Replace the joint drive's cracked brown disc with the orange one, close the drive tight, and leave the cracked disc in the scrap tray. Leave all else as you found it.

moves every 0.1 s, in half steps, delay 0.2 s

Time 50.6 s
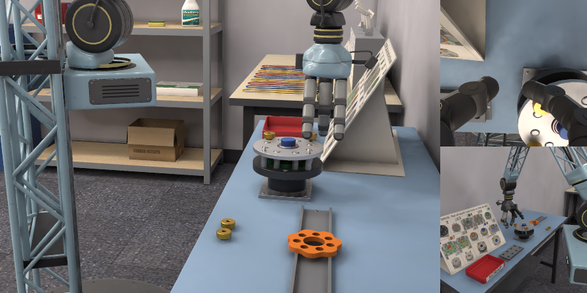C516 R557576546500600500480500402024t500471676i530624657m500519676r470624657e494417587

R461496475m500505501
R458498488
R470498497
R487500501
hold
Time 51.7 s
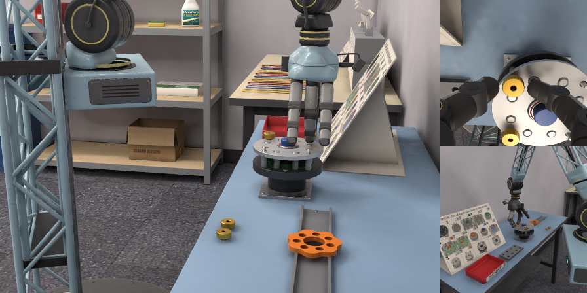C516 R548576539500600500480500402030t500472676i530624657m500525678r470624657e490416582

Rt500501500m500499500
Rt500502499i500499502m500493498r500499501
Rt500506497i500495504m500488495r500494505
Rt500509496i500493506m500485494r500493506
Ri500492506r500492506
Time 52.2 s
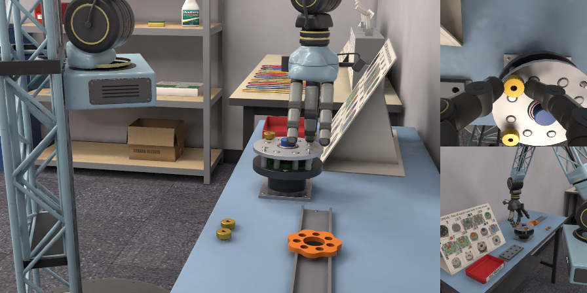C516 R548576539500600500480500402020t500477676i530624657m500521678r470624657e490416582

R500498500t500509497i500492506r500492506
R500498500500480500500i500492506r500492506
R500498500500448500500i500492505m500486495r500492505
R500500500500418500500i500492505r500492505
R500498500500402500500i500492505r500492505
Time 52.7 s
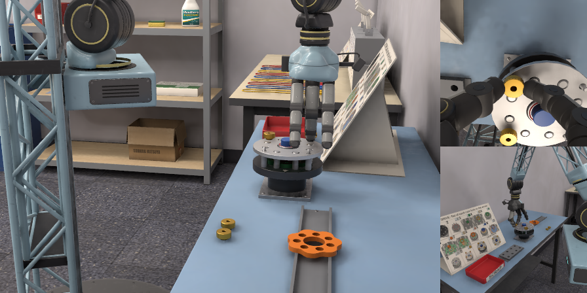C516 R548576539500600500489500401018t500478675i530612667m500520677r470612667e490416582

R500498500500396500500i500492505r500492505
R500498500500396500500i500492504r500492504e481496460
R500486500500418500500i500491504r500493504
R499466498500456500500r500494503
R487454487500488500500
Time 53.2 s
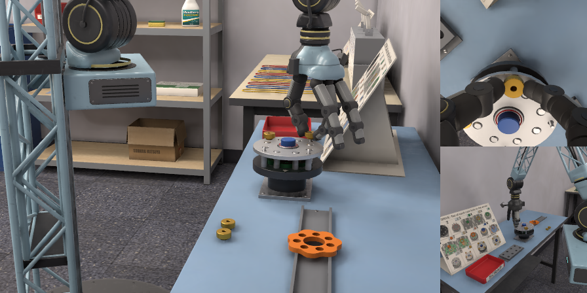C516 R548576539500600500567500426018t500478675i530600674m500520677r470600674e486415574

R465458463500504500500
R439472431501508502500
R417486410501510502500
R405494398500510500500
R402498393500510500500
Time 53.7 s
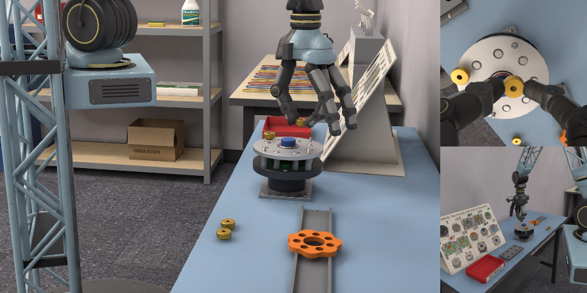C516 R540567530500600500573500432018t500478675i530595676m500520677r470595676e477411573

R406502396500512500500
R415508407501510502500
R425518419498510501500
R437528431498508501500
R448542442498506501500
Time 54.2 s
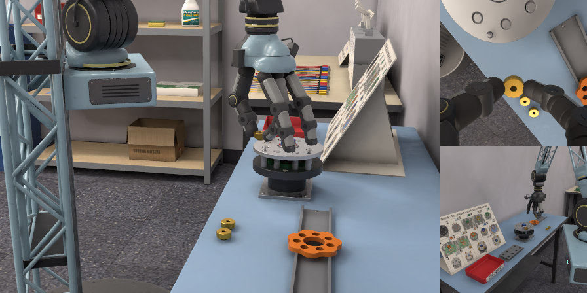C516 R517567505500600501567500426018t500478675i530595676m500520677r470595676e469410564

R460554454498506501500
R471568468
R482580483498504501500
R492590491
R498596497
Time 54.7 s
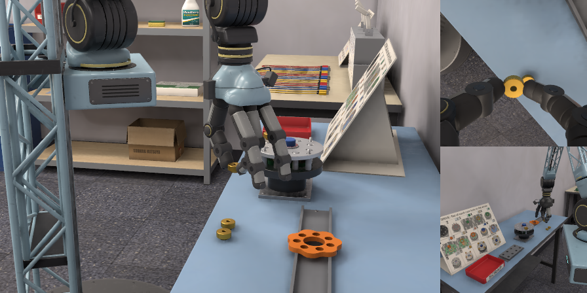C516 R507580493500600500563500423018t500478675i530595676m500520677r470595676e472415552

R500584500
R499558503
R498528501
hold
R500502500
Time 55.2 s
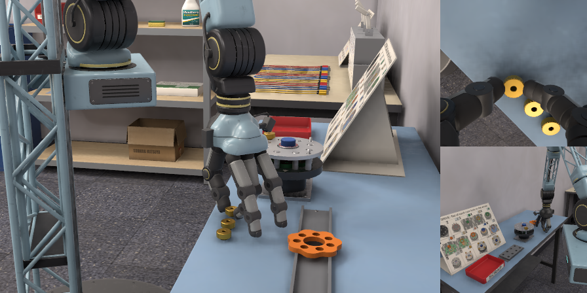C516 R506600492499600500563500422018t500478675i530595676m500520677r470595676e482426538

hold
hold
Rt500507498m500490497
R500502500t500502499m500496499
Rt500499500m500501500
hold
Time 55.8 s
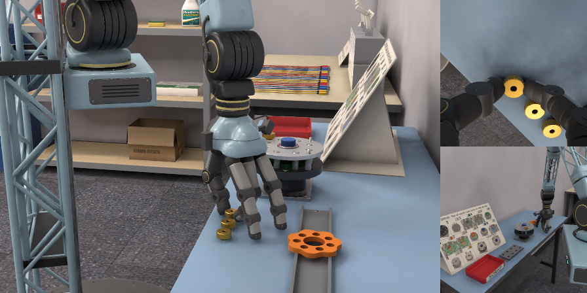C516 R506601492500600500563500422019t500478675i530595676m500520678r470595676e482427537

Rt500499500
R501494502t500498500m500500499
R501460502500504500500t500496500i500502499m500503499r500502499
R500420504500510500500t500495500m500504500
R500398512500518500500i500511495r500511494
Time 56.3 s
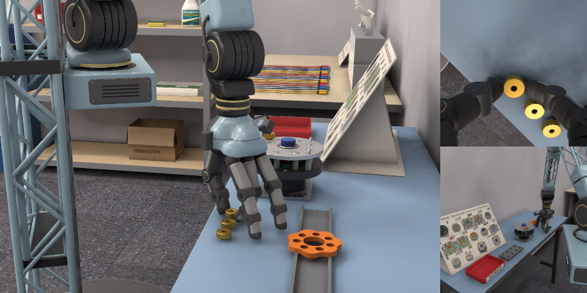C516 R506600492500600500563500422022t500476675i530595676m500522677r470595676e482427537

R505400520500524500500i500515492r500517490e457448575
R509412530500528500500i500516490r500519488e460454573
R510422539501530502500t500499501i500516489r500517488
R513436553503530501500i500512491r500512491
R520450563503532501500i500508494r500508494
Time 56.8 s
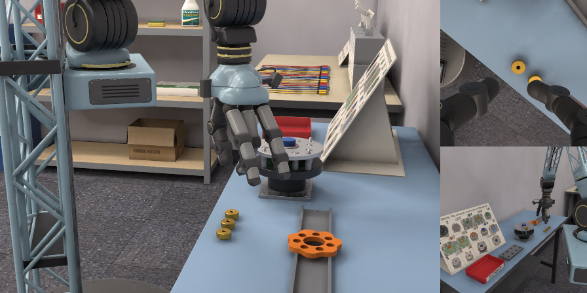C516 R507577497500600499547499412030t500472675i530611667m500526678r470614666e473415554

R521464576501534502500i500506495
R524476586500536500500r500502498
R529488602500540500500
R532496614502544499500
R536500628503544501500r500504496
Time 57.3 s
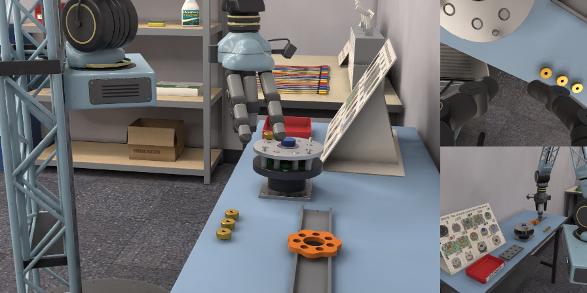C516 R512567515500600499519499402031t500471676i530624657m500526678r470623658e467408571

R537504630503542501500
R530516611501534502500r500505496
R523530584502526499500
R513544548502514499500
R507550519r500500499
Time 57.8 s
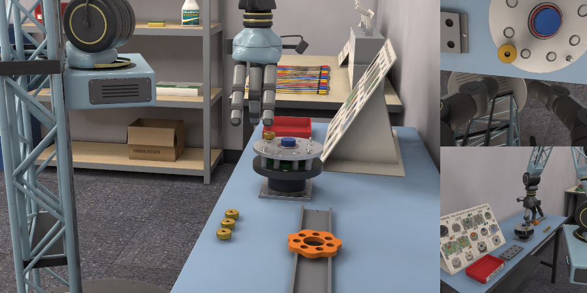C516 R520568544499600499485499401031t500471676i530624657m500526678r470624658e465405584

R508538502
R517518497
R528500504r500501500
R537494515
R549494519m500499500
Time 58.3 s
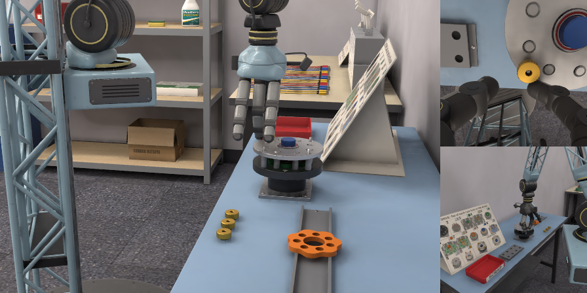C516 R523577548500600500480500402031t500471676i530624657m500526678r470624657e474408584

R557496521m500491499
R549502519m500480497
R530504519m500474496
R506504510m500475495
R489502502m500491498
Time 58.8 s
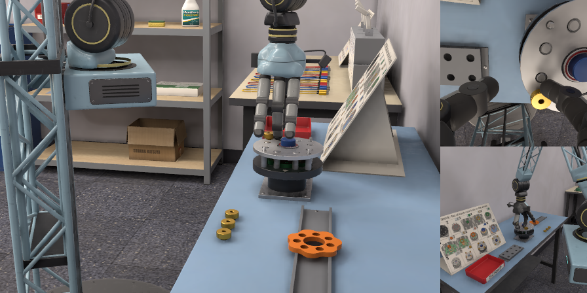C516 R534576551500600500481499402040t500471676i530624657m500535680r470624657e479410586

R474502495m500503501
R460500489m500507502
R455500483m500507502
R446502481m500513503
R454504481m500520506
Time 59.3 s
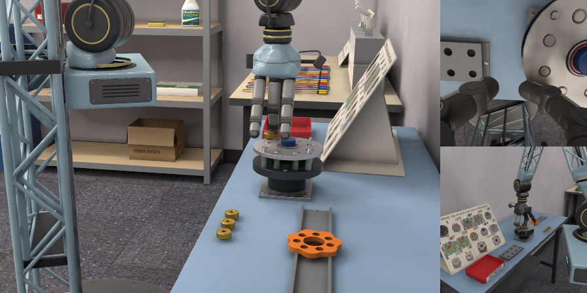C516 R530576551500600500481500402019t500471676i530624657m500513674r470624657e478409586

R468504482m500523507
R493502488m500522506
R511500495m500506501
R527498507m500498499
R539496514m500494499
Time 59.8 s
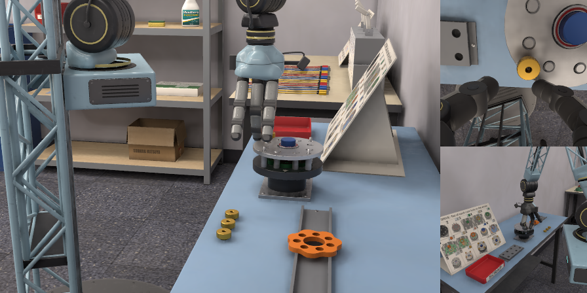C516 R522576548500600500481500402038t500471676i530624657m500533680r470624657e474408584

R545496520m500494499
R550496521m500487498
R546500518m500478496
R532502518m500472495
R513504511m500474494
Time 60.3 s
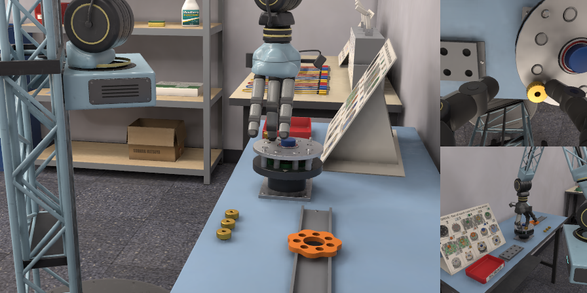C516 R532576550500600500480500402051t500471676i530624657m500545681r470624657e478409586

R505502504m500491498
Rm500504501
Rm500508502
hold
R497500499m500504501
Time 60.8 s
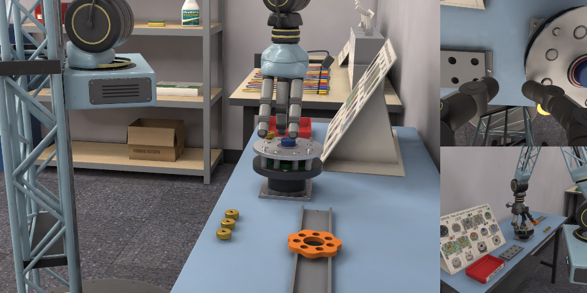C516 R535576552500600500481500402027t500471676i530624657m500521677r470624657e481411586

R488500500
R478502499
R467502492
R456502485
R443502483m500506502
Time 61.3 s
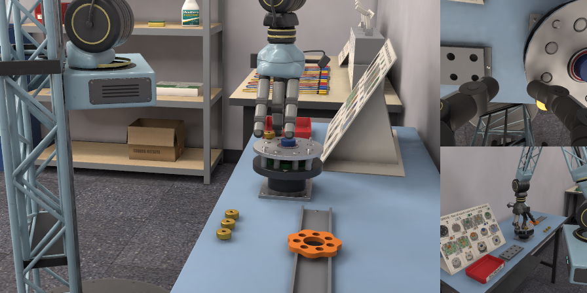C516 R533576552500600500481500402029t500471676i530624657m500524677r470624657e479410586

R445504482m500514505
R461506482m500521507
R481504484m500523507
R501502490m500519504
R519498500m500502500
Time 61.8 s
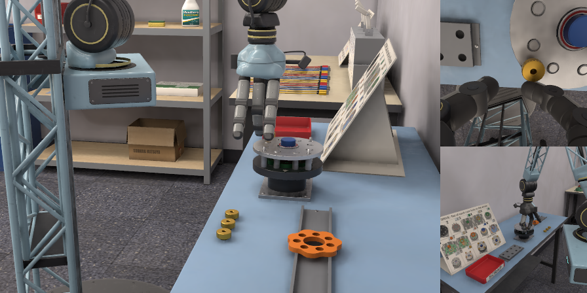C516 R522576549500600500481500402030t500471676i530624657m500525678r470624657e474408585

R534496510m500497499e512506500
R544496518m500493499
R549496519m500491498
R549498519m500483497
R539502518m500475495
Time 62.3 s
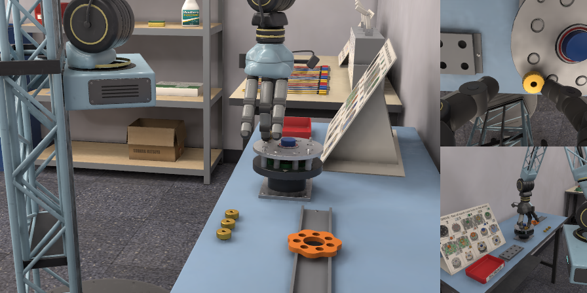C516 R528576549500600500480500402050t500471676i530624657m500544681r470624657e476409584

R518504515m500472494
R498504508m500480495
R481502500m500499500
R467500492m500507502
R457500487
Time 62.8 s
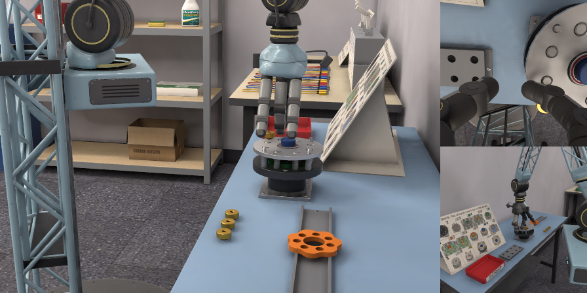C516 R534576552500600500481500402023t500471676i530624657m500517675r470624657e480410586

R449502482m500511503
R448502480m500516506
R461504482m500522508
R481504484m500524507
R503504489m500518504
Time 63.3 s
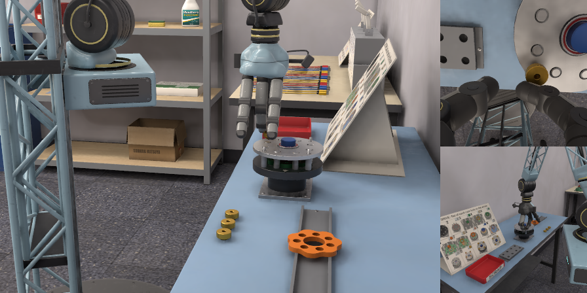C516 R523576550500600500481500402021t500471676i530624657m500515675r470624657e474408585

R519500500m500501500
R533496512m500495499
R542496519m500492498
R549496519m500490498
R549498519m500482496
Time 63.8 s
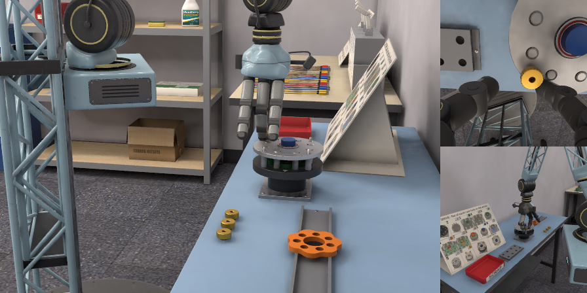C516 R526576549500600500480500402044t500471676i530624657m500538681r470624657e475409584

R541500517m500475495
R519502516m500472494
R498504508m500480495
R481504500m500499500
R466502490m500507502
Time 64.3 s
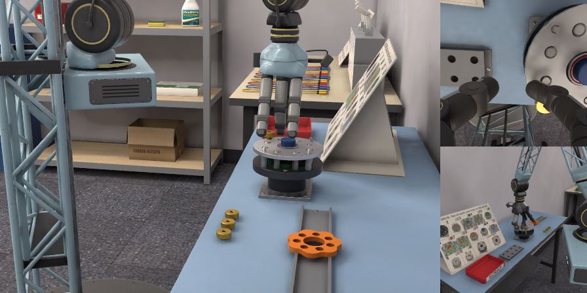C516 R535576552500600500481500402027t500471676i530624657m500521676r470624657e480410586

R457500487
R449500482m500511504
R449502482m500517506
R461504482m500523508
R479504485m500525507
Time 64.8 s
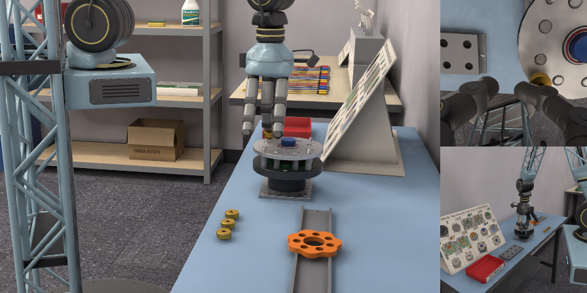C516 R526576550500600500481500402016t500471676i530624657m500511672r470624657e475409585

R503502489m500519504
R519500500m500501500
R535498511m500493499
R542496519m500491498
R547494520m500490498
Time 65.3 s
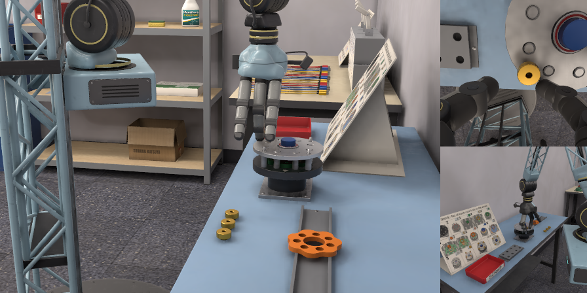C516 R524576548500600500480500402040t500471676i530624657m500534680r470624657e474408584

R549498519m500482496
R539502518m500475495
R524504516m500472494
Rm500480495
Rm500498500
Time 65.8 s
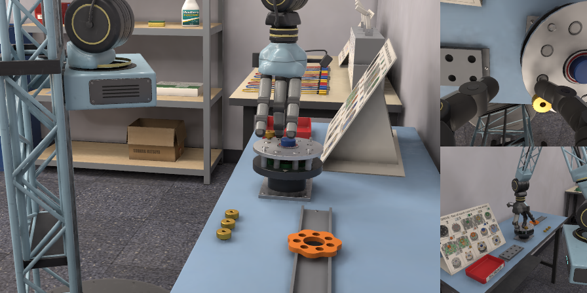C516 R534576552500600500481500402034t500471676i530624657m500528678r470624657e479410586

Rm500506502
Rm500509503
hold
R493500500
R484502500
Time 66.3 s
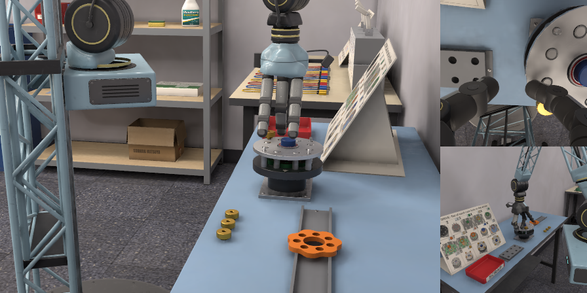C516 R535576552500600500481500402030t500471676i530624657m500525678r470624657e480410586

R472502496
R462500488
R447502483m500504501
R440504483m500511503
R452506482m500520506
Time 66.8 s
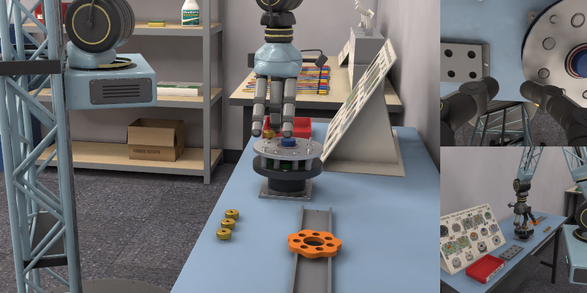C516 R531576551500600500482500402019t500471676i530624657m500514674r470624657e478409586

R469506484m500524508
R492504486m500523507
R510500494m500508502
R529498506m500496499
R540496515m500493498
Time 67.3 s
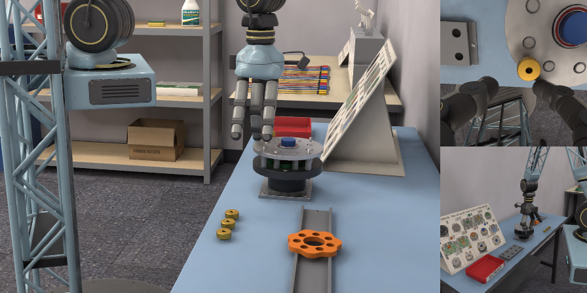C516 R522576548500600500481500402039t500471676i530624657m500533680r470624657e473408584

R545496520m500493498
R550496521m500487497
R545500520m500478496
R531502516m500473495
R511504495m500477495e509506488
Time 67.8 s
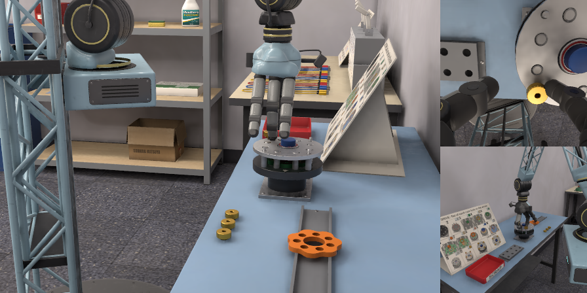C516 R532575550500600500480500402049t500471676i530624657m500544681r470624657e478410586

R505502469m500495499
R492502456m500505502
R477500458
R464500472m500506502
R457498487m500503500
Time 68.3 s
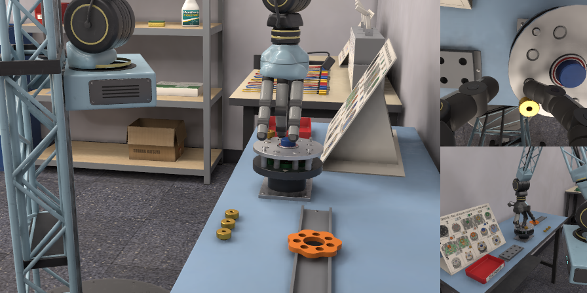C516 R534576546500600500481500402028t500471676i530624657m500523677r470624657e480411583

R466498497
hold
hold
hold
hold
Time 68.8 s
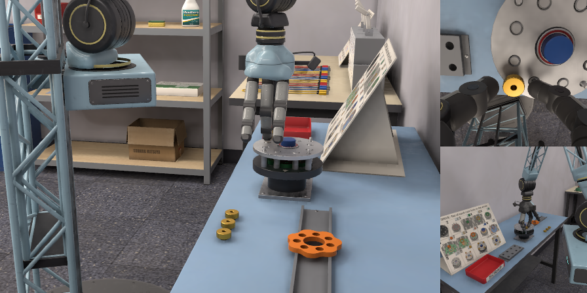C516 R527576543500600500481500402032t500471676i530624657m500527678r470624657e476409582

Rt500504499m500498500
Rt500506499m500494500
Rt500506500m500491500
Rm500496500
Rt500504500m500495500
Rt500501499m500497499
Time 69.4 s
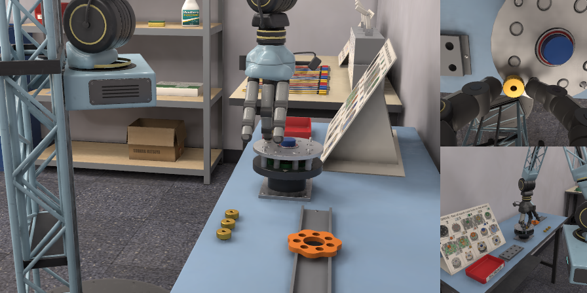C516 R527576543500600500481500402023t500475676i530624657m500522678r470624657e476410582

Rt500505498i500496503m500491497r500498502
Rt500508497i500493506m500486495r500494505
Rt500509497i500492506m500485494r500490508
Rt500509497i500492506
R500498500500488500500t500509497i500492506r500492506
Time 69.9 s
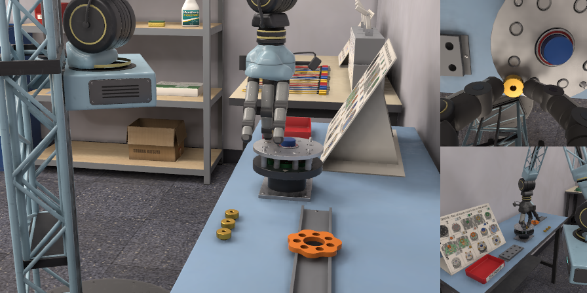C516 R527576543500600500481500402019t500477675i530621660m500520678r470622659e476410582

R500498500500456500500i500492505m500486495r500492505
R500500500500424500500i500492505r500492505
R500500500500404500500i500492505r500492505
R500498500500396500500i500493504r500492505
R500496500500394500500i500493504r500492505
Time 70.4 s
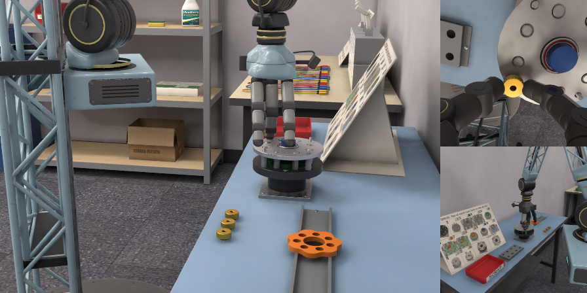C516 R527576543500600500507500400018t500478675i530609668m500519678r470608669e475409580

R500490500500410500500i500493504
R498474501500448500500i500494503
R494458490i500494503r500499500
R483454464
R470466432500504500500
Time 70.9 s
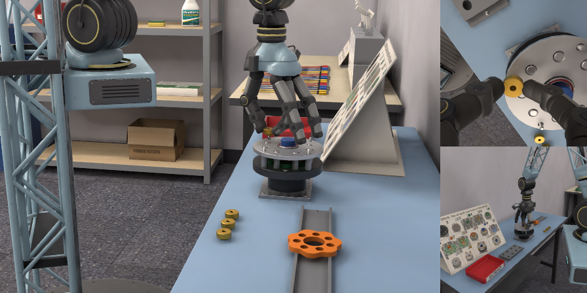C516 R527574543500600500575500434018t500478675i530598674m500519678r470599675e471408576

R456482400501506502500r500498501
R449496390501506502500
R453506400500506500500
R461514416
R467526431498504501500
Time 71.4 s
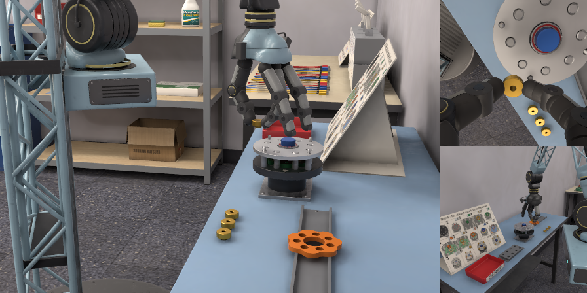C516 R519567526500600501574500432018t500478675i530595676m500519678r470597676e464407573

R472540439498504501500e522520447
R478556448498504501500
R479568459500504500500
R483584468500504500500
R490592476
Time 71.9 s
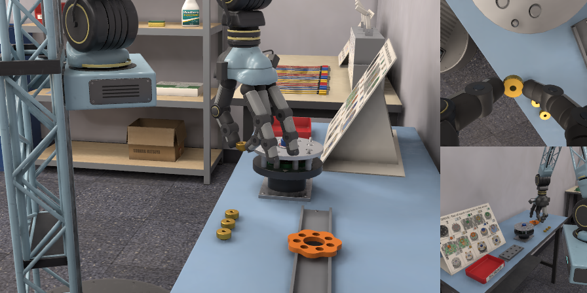C516 R511574508500600500571500430018t500478675i530595676m500519678r470597676e468411560

R493594485497504499500
R497582495
R498558501
R498532501
hold
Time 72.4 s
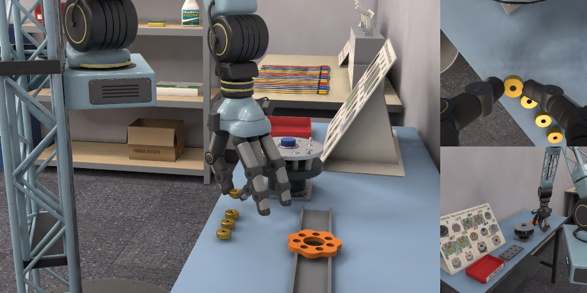C516 R508596503500600501569501428018t500478675i530594676m500519678r470596676e480423544

R500502500
hold
hold
R501502502t500505498m500491497
Rt500501500m500498500
Rt500499500m500501500
